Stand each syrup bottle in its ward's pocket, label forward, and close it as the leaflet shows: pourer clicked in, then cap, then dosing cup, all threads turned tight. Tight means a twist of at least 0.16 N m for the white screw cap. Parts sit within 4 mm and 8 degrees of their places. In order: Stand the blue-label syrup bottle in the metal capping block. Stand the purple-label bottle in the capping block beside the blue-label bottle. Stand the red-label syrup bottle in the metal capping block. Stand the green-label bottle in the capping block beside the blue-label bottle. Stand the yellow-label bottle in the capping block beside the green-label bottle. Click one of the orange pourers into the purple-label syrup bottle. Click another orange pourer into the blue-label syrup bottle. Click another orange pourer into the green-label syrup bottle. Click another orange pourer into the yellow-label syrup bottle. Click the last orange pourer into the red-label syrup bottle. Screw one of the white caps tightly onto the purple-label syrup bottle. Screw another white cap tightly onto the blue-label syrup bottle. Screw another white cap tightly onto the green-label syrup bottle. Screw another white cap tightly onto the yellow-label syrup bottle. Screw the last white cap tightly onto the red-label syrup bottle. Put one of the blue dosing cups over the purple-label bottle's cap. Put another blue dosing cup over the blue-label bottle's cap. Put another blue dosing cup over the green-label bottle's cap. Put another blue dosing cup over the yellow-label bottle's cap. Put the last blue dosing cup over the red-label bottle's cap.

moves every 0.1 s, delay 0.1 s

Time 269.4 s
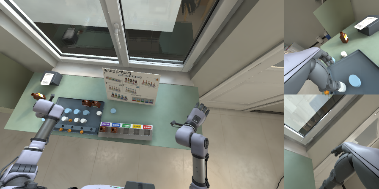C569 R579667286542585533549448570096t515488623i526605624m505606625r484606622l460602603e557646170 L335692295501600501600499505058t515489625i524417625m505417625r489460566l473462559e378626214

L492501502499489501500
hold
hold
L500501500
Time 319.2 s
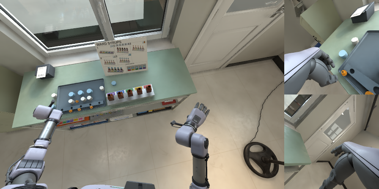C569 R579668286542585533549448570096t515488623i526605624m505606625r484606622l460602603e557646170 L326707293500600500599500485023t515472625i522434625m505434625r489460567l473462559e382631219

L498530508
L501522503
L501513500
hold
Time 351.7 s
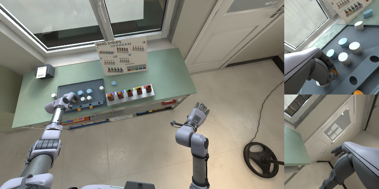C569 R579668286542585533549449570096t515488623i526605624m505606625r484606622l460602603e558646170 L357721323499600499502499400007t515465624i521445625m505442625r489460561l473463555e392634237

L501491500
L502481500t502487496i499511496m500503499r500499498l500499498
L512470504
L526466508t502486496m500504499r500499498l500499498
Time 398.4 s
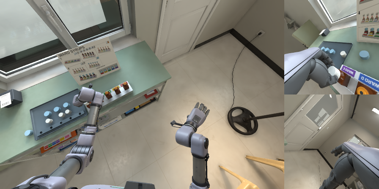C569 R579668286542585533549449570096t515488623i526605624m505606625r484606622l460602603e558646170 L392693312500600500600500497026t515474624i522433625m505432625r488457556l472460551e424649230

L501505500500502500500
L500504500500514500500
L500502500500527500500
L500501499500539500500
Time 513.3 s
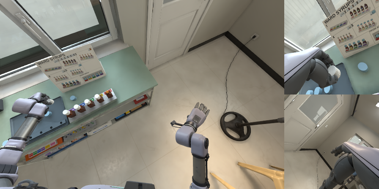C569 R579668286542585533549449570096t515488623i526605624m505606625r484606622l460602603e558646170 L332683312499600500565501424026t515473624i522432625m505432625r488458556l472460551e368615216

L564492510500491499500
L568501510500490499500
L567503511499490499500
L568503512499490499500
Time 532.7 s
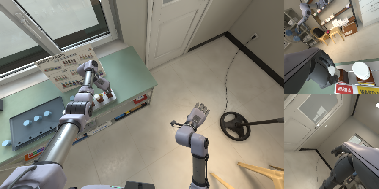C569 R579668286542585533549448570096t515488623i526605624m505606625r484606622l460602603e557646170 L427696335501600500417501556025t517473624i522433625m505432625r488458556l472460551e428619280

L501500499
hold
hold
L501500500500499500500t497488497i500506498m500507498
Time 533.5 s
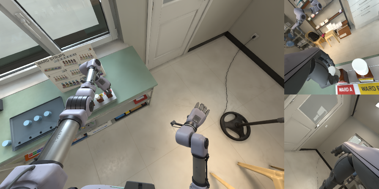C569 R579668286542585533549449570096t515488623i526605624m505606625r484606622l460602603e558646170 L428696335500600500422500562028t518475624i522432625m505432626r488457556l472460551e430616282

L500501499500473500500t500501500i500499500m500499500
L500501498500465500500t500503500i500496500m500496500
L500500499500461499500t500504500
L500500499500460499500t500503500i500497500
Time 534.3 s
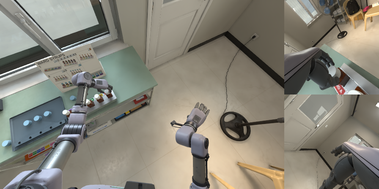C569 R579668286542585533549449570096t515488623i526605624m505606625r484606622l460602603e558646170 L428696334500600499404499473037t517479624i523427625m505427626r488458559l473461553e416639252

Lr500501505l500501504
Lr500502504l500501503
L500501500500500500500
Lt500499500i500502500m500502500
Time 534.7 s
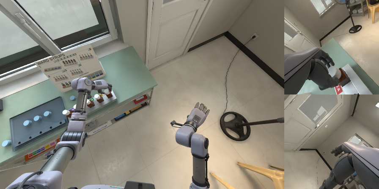C569 R579668286542585533549449570096t515488623i526605624m505606625r484606622l460602603e558646170 L428696334500600500412500453038t515480624i523427625m505427626r489459565l473462559e415642246

L500500500500502500500t500495500i500505500m500506500
L499500500500505500500t500492500i499508500m500509500
L499500500500510500500t500490500i500505500m500506500
L500500500500515500500t500501500i500501500m500501500
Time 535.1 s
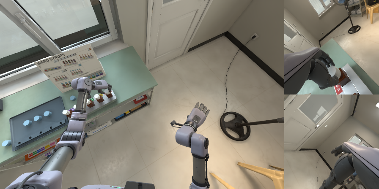C569 R579668286542585533549449570096t515488623i526605624m505606625r484606622l460602603e558646170 L428696334500600500410500456030t515476624i522431625m505432626r489460566l473463559e415641247

L500500501500524501500t500493498i500504499m500504498l500500499
L500500500500531500500t501486496i499508498m500508497r500500497l500500497
L500500501500534500500t501479494i499511497m500510496
L500500500500536500500r500500497
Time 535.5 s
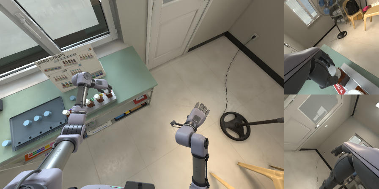C569 R579668286542585533549448570096t515488623i526605624m505606625r484606622l460602603e557646170 L428696334500600500401500487027t517475624i522432625m505434625r489460565l473463558e416637256

L500500500499535500500t497481495i499511497r500500497l500500498
L500500500500496500500t495482495m500508497l500500498
Lr500500497l500500498
Lt494481494r500499497l500500498
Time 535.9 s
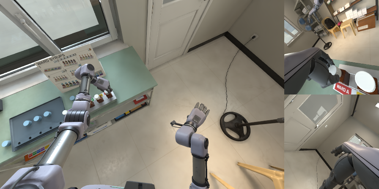C568 R579667287542584533549448570096t515488623i526605624m505606625r484606622l460602603e557646170 L428696335500600501401500517025t519474624i522432625m505435625r489460561l473463555e421631266

hold
Lt498482494r500499498l500499498
L500500499t499483495r500499498
L500500500500500500500t499491498i500505499m500504499r500500499
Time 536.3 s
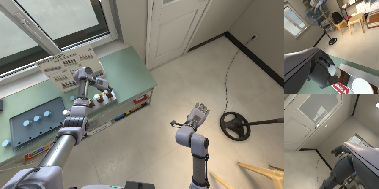C569 R579668286542585533549449570096t515488623i526605624m505606625r484606622l460602603e558646170 L428696334500600501400500509026t516474624i522432625m505434625r488459558l473462553e419633263

L500499500t500499500i500499500m500500501r500501501l500501501
Lt500501500m500499500
L500499500i500499500r500500501
L500499500i500499500m500499499
Lt500501500i500499500m500498500
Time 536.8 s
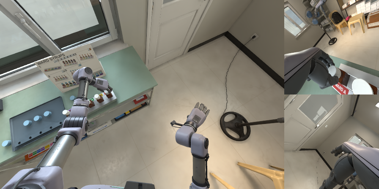C569 R579668286542585533549449570096t515488623i526605624m505606625r484606622l460602603e558646170 L428696334500600501400500509030t516476624i522430625m505432625r488459558l473463554e419633263

L500499500t499505500i500495500m500494500r500500501l500500501
Lt499509500i501493500m500490500r500501504l500500503
Lt499507500m500493500r500501506l500500504
Lt500503500r500500506l500500504
L500497500l500500503
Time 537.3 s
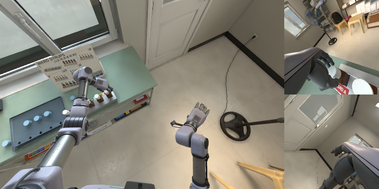C569 R579668286542585533549449570096t515488623i526605624m505606625r484606622l460602603e558646170 L428696334500600501400500509045t515483624i523424626m505423626r489460562l473463556e419634263

L500486500t500503500i500497500m500497500
L495476499500497500500t500505500i501495500m500495500r500500501
L479472495500488500500
L462476489500478500500
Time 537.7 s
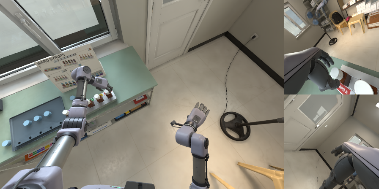C569 R579668286542585533549449570096t515488623i526605624m505606625r484606622l460602603e558646170 L427690334500600501400500507050t515486624i523421626m505420626r489460565l473463559e417634261

L446492483500469500500
L436507480500463499500
L432514480500460499500
L431514480500459499500
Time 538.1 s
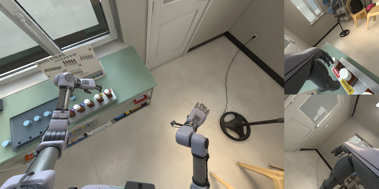C569 R579668286542585533549449570096t515488623i526605624m505606625r484606622l460602603e558646170 L407686328499600501406500467055t515488624i524418626m505418626r489460566l473463559e396634244

L432514481500460499500
L431515481501459500500
L432514481501460501500
L432514480501460500500
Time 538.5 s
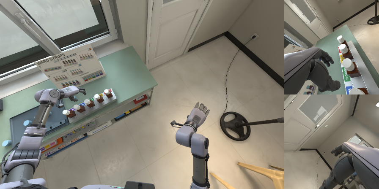C569 R579668286542585533549449570096t515488623i526605624m505606625r484606622l460602603e558646170 L378692320500600500440500420055t515488624i524418626m505418626r489460566l473463559e377624226

L430515480501459500500
L430515481500459501500
L432515481500461501500
L438513483501464501500
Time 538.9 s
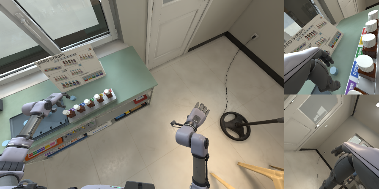C569 R579668286542585533549449570096t515488623i526605624m505606625r484606622l460602603e558646170 L350697312501600499495499400055t515488624i524418626m505418626r489460566l473463559e370618217

L448511485501470501500
L461509488500477501500
L479505494500487501500
hold
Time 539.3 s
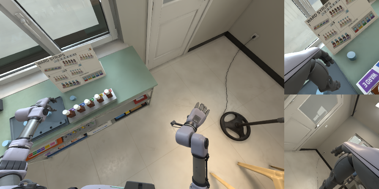C569 R579668286542585533549449570096t515488623i526605624m505606625r484606622l460602603e558646170 L328702307501600500537500407055t515488624i524418626m505418626r489460566l473463559e372620218

L498501499
hold
B501501502
B505505509
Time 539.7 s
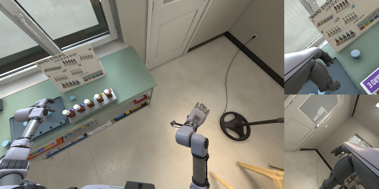C569 R579668286542585533549449570096t515488623i526605624m505606625r484606622l460602603e558646170 L326702306500600500541500409055t515488624i524418626m505418626r489460566l473463559e372621219

B512512521
B520520535
B527528549
B532534558
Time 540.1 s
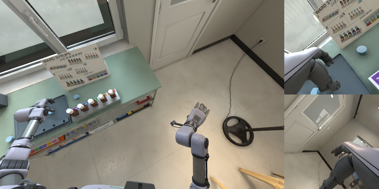C569 R580667286542585533549449570096t515488623i526605624m505606625r484606622l460602603e557646170 L326703306500600500541500409055t515488624i524418626m505418626r489460566l473463559e372621219

B536539566
B539543573
B540544575
B540544575
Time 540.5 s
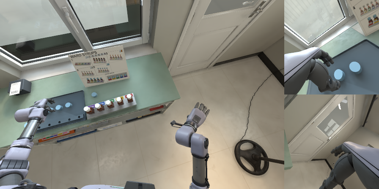C569 R579667286542585533549448570096t515488623i526605624m505606625r484606622l460602603e557646170 L326702306500600500541500409055t515488624i524418626m505418626r489460566l473463559e372621219

B539544574
B536540568
B533536561
B527529551
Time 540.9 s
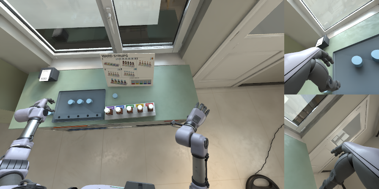C569 R579668286542585532549448570096t515488623i526605624m505606625r484606622l460602603e557646170 L326702306500600500541500409055t515488624i524418626m505418626r489460566l473463559e372621219

B521522539
B514515527
B507507512
L502502499
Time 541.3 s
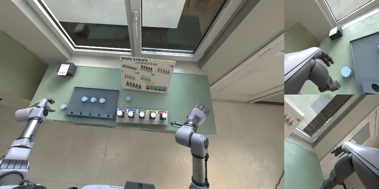C569 R579668286542585532549449570096t515488623i526605624m505606625r484606622l460602603e557646170 L326702306500600501541500409055t515488624i524418626m505418626r489460566l473463559e373621219

hold
hold
hold
hold
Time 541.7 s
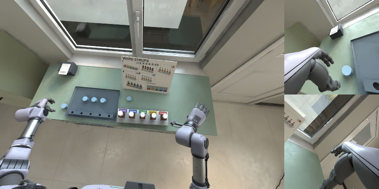C569 R579668286542585532549449570096t515488623i526605624m505606625r484606622l460602603e557646170 L326702306500600500541500409055t515488624i524418626m505418626r489460566l473463559e373621219

hold
L503507504
L507515508
L512523512
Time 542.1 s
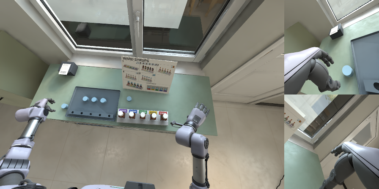C569 R579668286542585533549449570096t515488623i526605624m505606625r484606622l460602603e558646170 L326703306500600500541500409055t515488624i524418626m505418626r489460566l473463559e374622220

L513527514
L510529512
L507529508
L503523503
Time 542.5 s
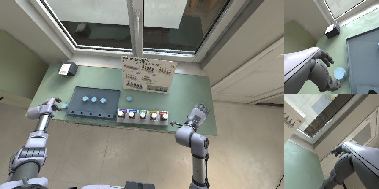C569 R579668286542585533549448570096t515488623i526605624m505606625r484606622l460602603e557646170 L331714312501600500541500409055t515488624i524418626m505418626r489460566l473463559e383629231

L500516501
L499509500
hold
hold
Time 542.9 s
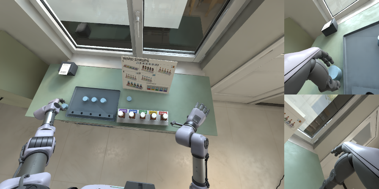C569 R579668286542585533549448570096t515488623i526605624m505606625r484606622l460602603e557646170 L332722313500600500541500409055t515488624i524418626m505418626r489460566l473463559e388630240

hold
Lt500497500i500502500m500502500
Lt500493500i500505500m500506500
Lt500490500i499508500m500509500
Lt500494500m500505500
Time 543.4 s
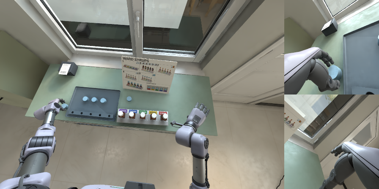C569 R579668286542585533549449570096t515488623i526605624m505606625r484606622l460602603e558646170 L332722312500600500541500409051t515486624i523420626m505420626r489460566l473463559e388630240

Lt500497500i500505500m500505500
Lt500497500i500505500m500504500
Li500503499m500503499
Lt500491498i500504499m500504498r500500497l500499498
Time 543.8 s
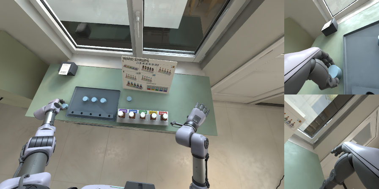C569 R579668286542585533549449570096t515488623i526605624m505606625r484606622l460602603e558646170 L332722312500600500541500409039t515481624i523427626m505427626r489460566l473463559e388630240

Lt501485497i500505499m500505498l500500497
Lt501486497r500500497
Lt501486498i499508499m500507499r500500497l500500498
Ll500500498
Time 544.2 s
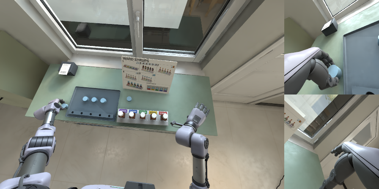C569 R579668286542585533549449570096t515488623i526605624m505606625r484606622l460602603e558646170 L332722312500600500541500409035t515478624i523427625m505428625r489460563l473463556e388630240

Lm500508498r500500497l500500498
L500498500t501487497m500507498r500499497l500500498
L500490500
L502481500500501501500m500506498r500499497l500499498
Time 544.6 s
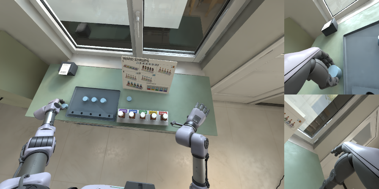C569 R579668286542585533549449570096t515488623i526605624m505606625r484606622l460602603e558646170 L332721312500600500541500409035t515478624i523428625m505429625r489460559l473463554e388630240

L515473498500506501500
L533470496500512500500
L550474494500518499500r500499499l500499499
L559482494500522499500
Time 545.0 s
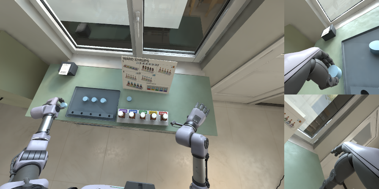C569 R579668286542585533549449570096t515488623i526605624m505606625r484606622l460602603e558646170 L338711312499600500533501406035t515478624i523428625m505429625r488459557l473462552e381629223

L564485494500524499500
L564485494500525499500
L563485494499524499500r500499500l500499499
L564485494499525498500
